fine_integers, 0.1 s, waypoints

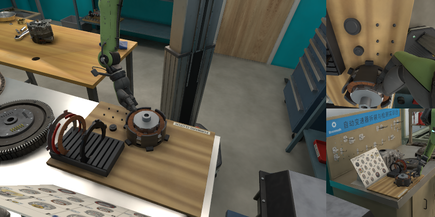R 79 -460 78, 98 5 -21, -21 10 -97, 0, tips 16 33 125, 18 49 125, 6 46 63, -10 43 56. Base. Camera 594 -754 617, -57 49 -66, 60 80 7
7914,-46040,7774,-13003,13800,-10007,0,1605,3300,12460,1782,4920,12503,601,4558,6260,-994,4331,5561,0,0,0

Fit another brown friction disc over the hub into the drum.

6697,-46197,8062,-12750,13927,-10196,1015,1602,2786,12407,1576,6274,12552,601,4408,6760,-994,4231,5911,-16,0,-10
